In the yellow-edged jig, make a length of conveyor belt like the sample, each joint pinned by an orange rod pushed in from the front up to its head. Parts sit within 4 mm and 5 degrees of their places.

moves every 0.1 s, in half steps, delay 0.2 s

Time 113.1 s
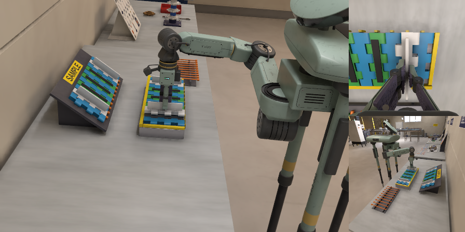C528 R504668589500600500497500400005e590625612

R500516500
R500516500
R500516500
R500510500
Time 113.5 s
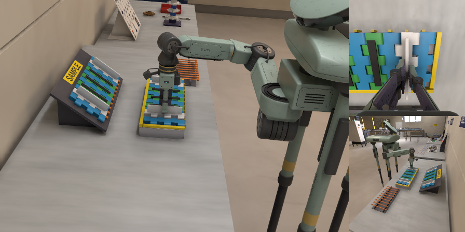C528 R504672589500600500497500400005e590626613

hold
hold
R500500500500500500510
hold
hold
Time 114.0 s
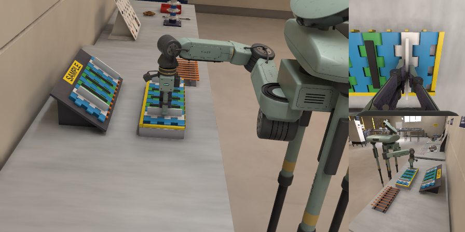C528 R504674589500600500497500400005e590627613

hold
hold
hold
R500490500
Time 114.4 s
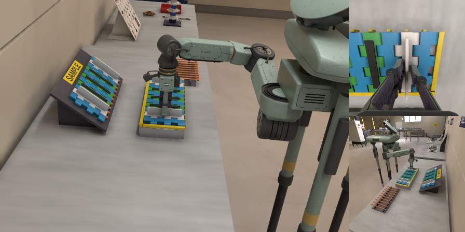C528 R504674589500600500497500400016e590627613

R500480500
R500466500
R500460500
R500464500
R500474500
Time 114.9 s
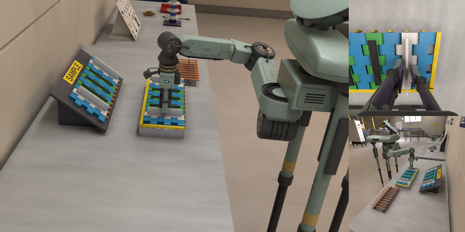C528 R504670589500600500497500400016e590625613

R500486500
hold
R500500500
hold
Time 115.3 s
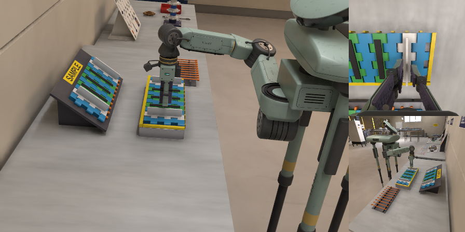C528 R504664589500600500497500400016e590622612

hold
B500499500
B499496500
B499494500
B499491500
B498489500
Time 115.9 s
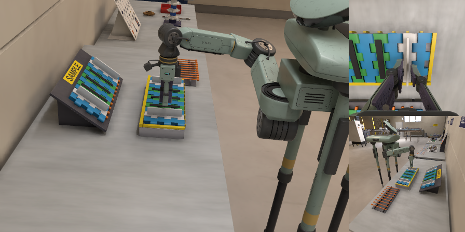C528 R505664590500600500497500400016e590622612

B498486500
B498484500
B497482501
B497480501
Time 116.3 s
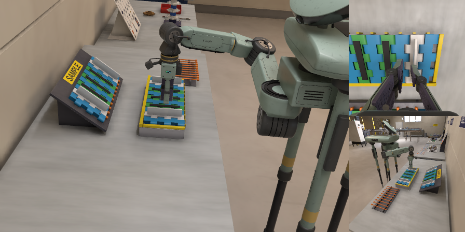C528 R506664595500600500497500400016e591622617

B496477500
B496475500
B496473500
B496471501
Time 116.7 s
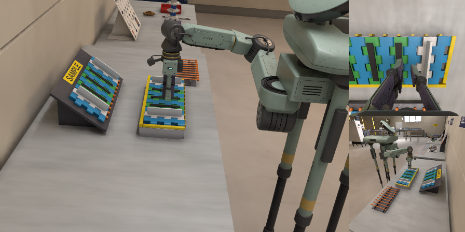C528 R507664604500600500497500400016e592622625

B495468501
B495467501
B495465500
B494464500
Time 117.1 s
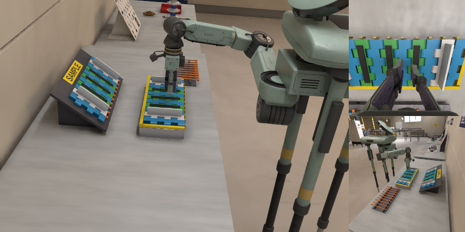C528 R509664616500600500497500400016e594622638

B494462501
B494460501
B494460500
B493457500
